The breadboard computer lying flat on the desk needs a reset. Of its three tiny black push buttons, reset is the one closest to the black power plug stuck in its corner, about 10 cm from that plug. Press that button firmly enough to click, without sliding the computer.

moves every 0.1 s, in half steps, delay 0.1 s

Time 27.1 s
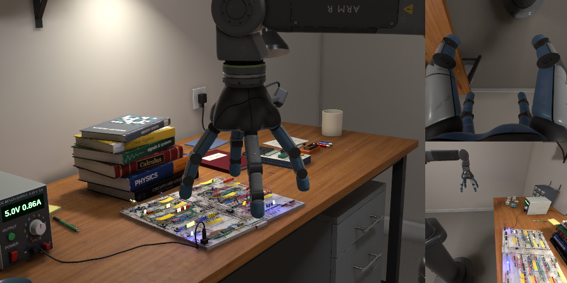C515 R513568445500600500513500401150t500414647i586500647m500586647r414500647e601513424

hold
Rt500508503i496500502m500496502r504500502
Rt500537510i481501507m500481507r519501507
Rt500569507i458503510m500458510r542502510
Rt500590489i447504507m499447507r553503507
Rt500576476i452503502m499452502r548502502
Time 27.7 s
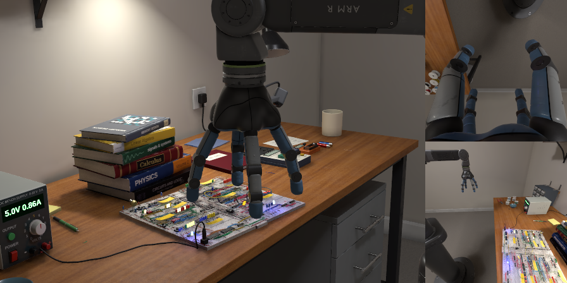C515 R513568445500600500513500401102t500450657i569501653m500568653r432501653e601513424

Rt500544479i470502499m499470499r530501499
Ri492501499m500493500r508500500
Rt500506495i499500499r502500499
Rt500501499i491498491m500490491r510499491
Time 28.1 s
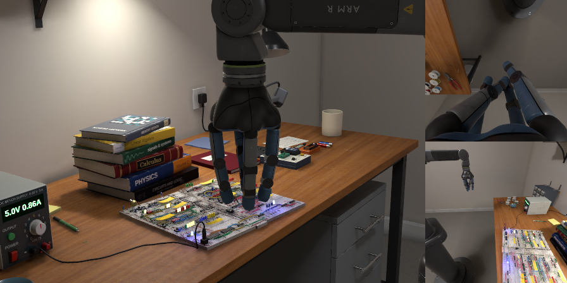C515 R513568445500600500513500401000t500521638i524504656m499529657r475503656e601513424

Rt500488506i493497475m501488472r507498474
Rt500483509i500496458m501492457r499498458
Rt500483509i508497463m501497459r494498465
Rt500485508i508499481m501495469r492499478
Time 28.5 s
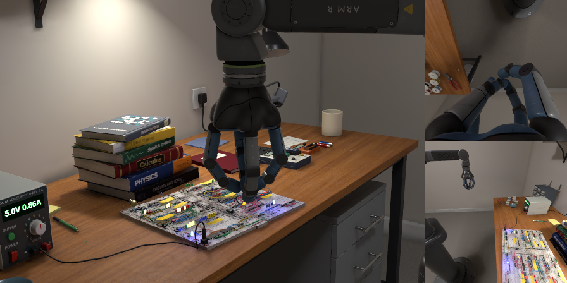C515 R513568445500600500513500401000t500519637i514501631m499528640r486501631e601513424

Rt500494501i505500495m500503491r494499492
Rt500494502i503500497m500503497r496500497
Rt500496502m500501498r498500498
Rr499500499
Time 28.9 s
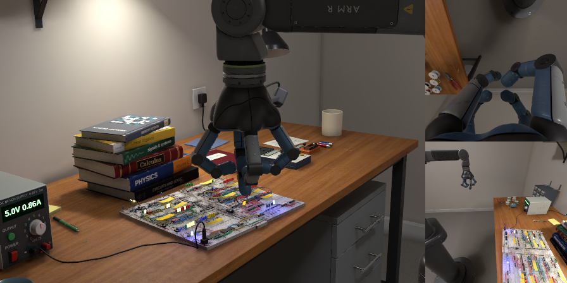C515 R513568445500600500513500401005t500502645i522500611m500523611r478500609e601513424

R500496502500500502500
R499488506500500504500
R499478510501500508500
R496468516501500512500e521484511
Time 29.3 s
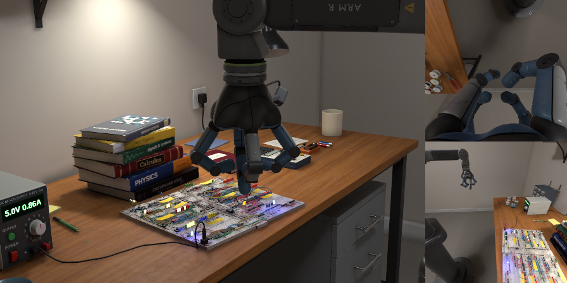C515 R513567446499600500513500401007t500500647i523500609m500523609r477500608e602513424

R495460522502500518500e528478515
R494450530501500522500e536472522
R496442538501500524500e541470527
R497436546499500526500e543466531
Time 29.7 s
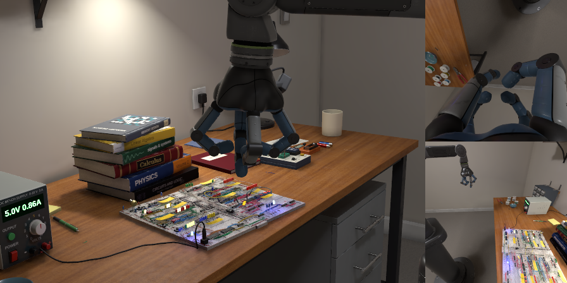C515 R512560449489599501513502401007t500500647i523500609m500523609r477500608e606510426

R496434554499500528500e546464538
R496432564498502530500e549462546
R495432574498502532500e550460554
R496436588496504532500e549460562
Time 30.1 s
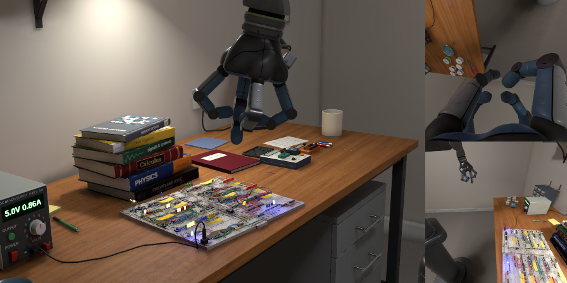C515 R511550457474597500513503401007t500500647i523500609m500523609r477500608e613505432

R492444598496504532500e546460572
R491452608494506530500e541462581
R488460615492506529500e533464593
R483468623489506527500e524466602
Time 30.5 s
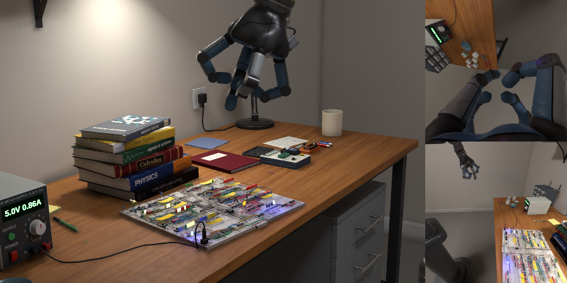C515 R509540472458591498510503401007t500500647i523500609m500523609r477500608e620498442

R479478628485506524500e511470610
R472488634483506520500e498476615
R468498635482506516500e484484617
R464506637482506512500e470492617
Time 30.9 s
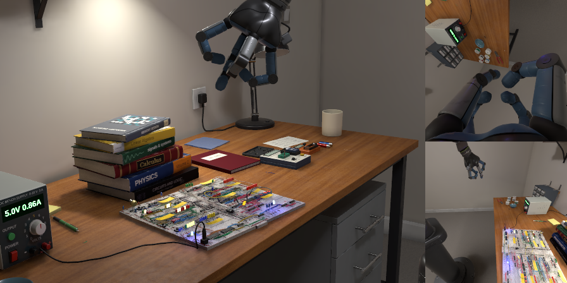C515 R505536492447584493507496400007t500500647i523500609m500523609r477500608e623493459

R459518638481508510500
R457530638483508506500
R455544638484508502500e437516605
R456560636486506498500e428524598
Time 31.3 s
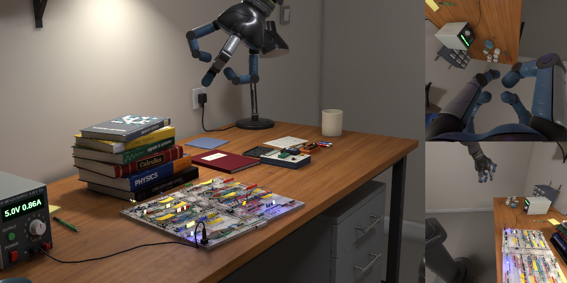C515 R499539514442581486503486401007t500500647i523500609m500523609r477500608e617493478

R454578630491506495500e417532589
R455596628493506491500e412540580
R460606618497506488500e409544570
R463616608502504486500e409550558
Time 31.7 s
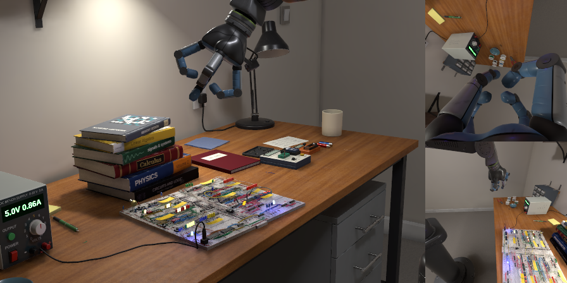C515 R492551534444581483500480402007t500500647i523500609m500523609r477500608e605497493

R466622597506502483500e408554547
R470624587510500481500e407558537
R473622575513498479500e408560527
R474618565515498480500e411562518
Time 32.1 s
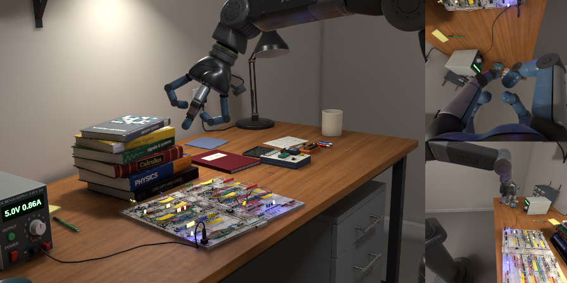C515 R487570549452587486497482402007t500500647i523500609m500523609r477500608e590505501

R477612556517496478500e416562508
R478604548521494478500e421562501
R481596538521492478500e426560495
R482586530521490478500e433558490
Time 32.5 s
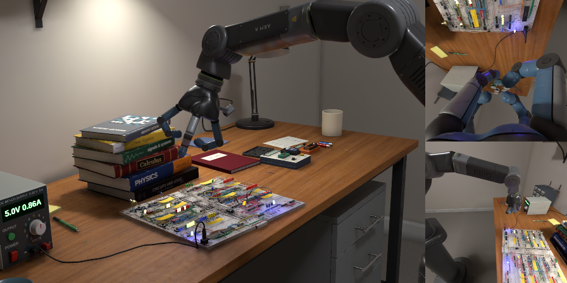C515 R483587558463593493498491400007t500500647i523500609m500523609r477500608e577515504

R483578524520490480500e439556487
R484568518520490482500e446552483
R484558514520488484500e452548482
R485548510518490486500e460544483
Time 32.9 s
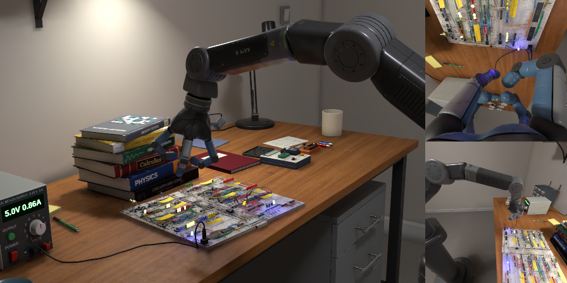C515 R481600563473596501504502400007t500500647i523500609m500523609r477500608e567524502

R487540507516490486500e466538484
R489532505514492488500e471532487
R492526503511492491500e477526487
R492520503509494493500
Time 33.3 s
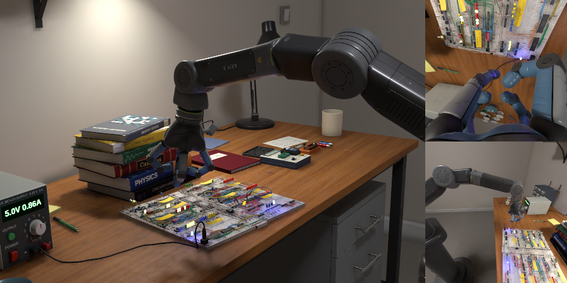C515 R479606564480598508510510401007t500500647i523500609m500523609r477500608e561531500

hold
hold
hold
R500502500
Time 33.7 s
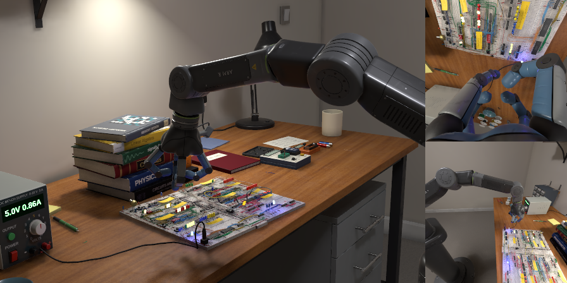C515 R478608564482598511512513402007t500500647i523500609m500523609r477500608e559534499

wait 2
R500542504e485520492
R499582508e473540487
R499608508e469550488
R500602504
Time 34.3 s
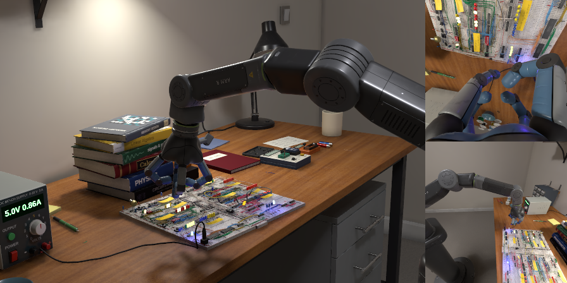C515 R478615565482598510512513402007t500500647i523500609m500523609r477500608e557536498

R502570502
R500540500
R500514500
hold
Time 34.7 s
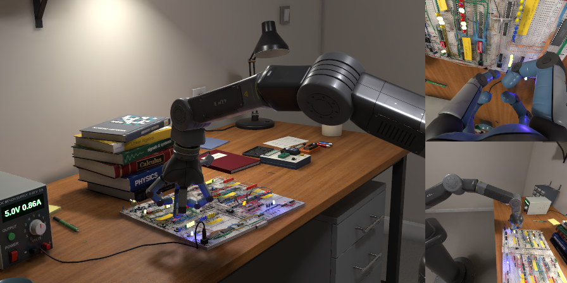C515 R478626565482598510512513402007t500500647i523500609m500523609r477500608e554542497

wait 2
R500504500
R500508500
R500514500
R500514500
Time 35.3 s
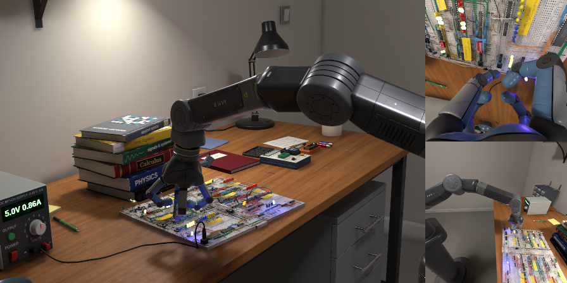C515 R478627565482598511512513402007t500500647i523500609m500523609r477500608e554542497

R500516500
R500514500
R500516500
R498514500
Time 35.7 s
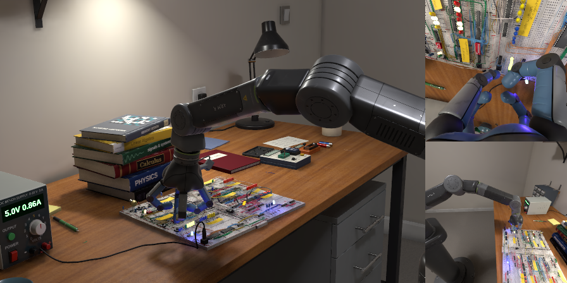C515 R478629565482598511512513402007t500500647i523500609m500523609r477500608e553543498

R498514500
R498514500
R500512500
R500512500
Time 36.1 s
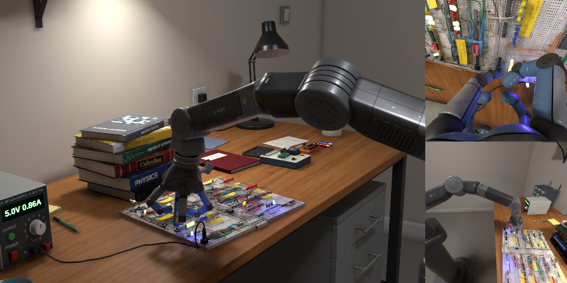C515 R478631565482598511512513402007t500500647i523500609m500523609r477500608e553544498

R500510500
R500510500
R500510500
R500512498
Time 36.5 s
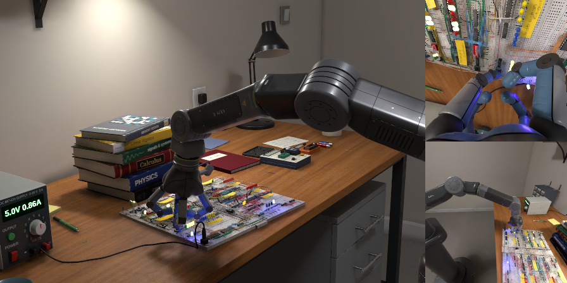C515 R478632566482598511512513402006t500501646i523500609m500523609r477500608e553545498

R502514498
R500500500500500500500t500498501
R500500498
Rt500497502
hold
Rt500497502
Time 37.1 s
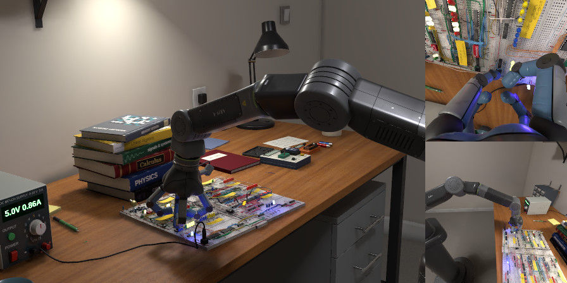C515 R478632566482598511512513402006t500501646i523500609m500523609r477500608e553545498

hold
R500498498
R502480498t500497502
R502456498
R500426500
R500406502t500501499
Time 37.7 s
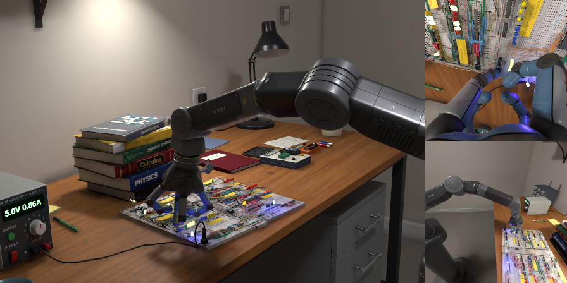C515 R478630565482598511512513402009t500498648i523500609m500523609r477500608e553543497

R500400502
R500404500t500502499
R500420500
R500438500
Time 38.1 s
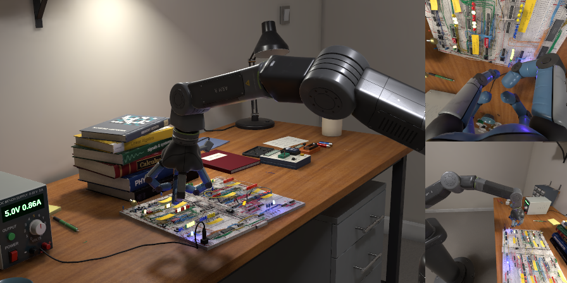C515 R478615565482598511512513402008t500500647i523500609m500523609r477500608e555538496

R500464500
R500482500
hold
hold
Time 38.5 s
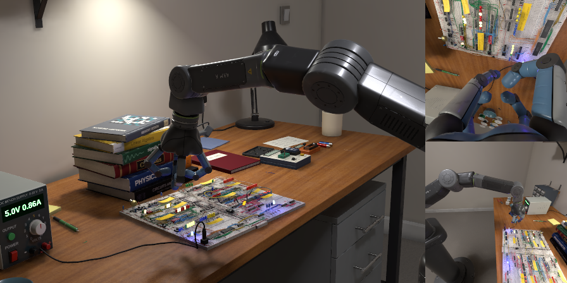C515 R478607565482598511512513402007t500500647i523500609m500523609r477500608e556536496

hold
hold
Rt500494502i501500505m500501505r499500505
Rt500472508i511500523m500511523r489500523
Rt500443507i536500537m500536537r464500537
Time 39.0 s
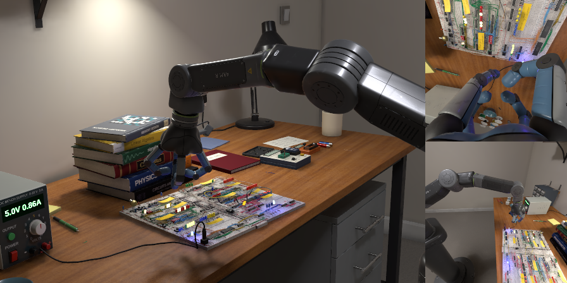C515 R478607565482598511512513402012t500496648i524500612m500524612r476500612e556536497

Rt500429499i553500531m500553531r447500531
Ri547500515m500547515r453500515
Rt500468492
Rt500486495i514500498m500514498r486500498
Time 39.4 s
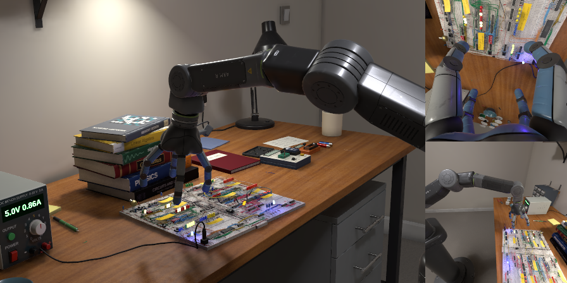C515 R478607565482598511512513402137t500424651i577500648m500577648r424500648e556536497

hold
hold
hold
Rr499500500
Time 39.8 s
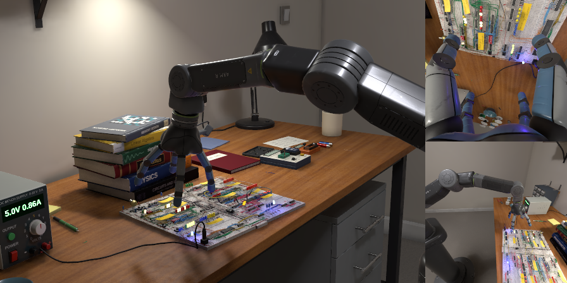C515 R478607565482598511512513402150t500414647i586500647m500586647r415500646e556536497

hold
hold
hold
hold
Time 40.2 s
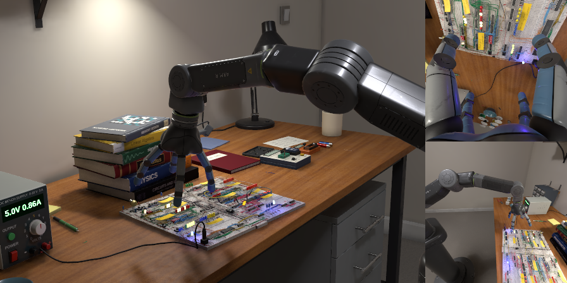C515 R478607565482598511512513402150t500414647i586500647m500586647r414500646e556536497

hold
hold
hold
hold
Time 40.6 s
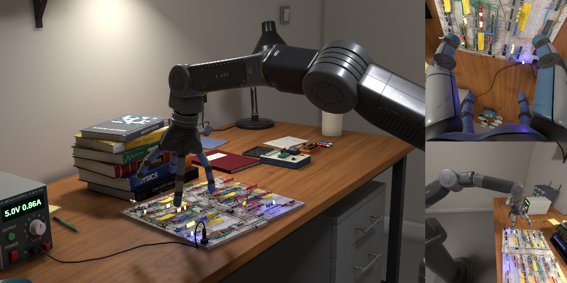C515 R478607565482598511512513402150t500414647i586500647m500586647r414500646e556536497

done
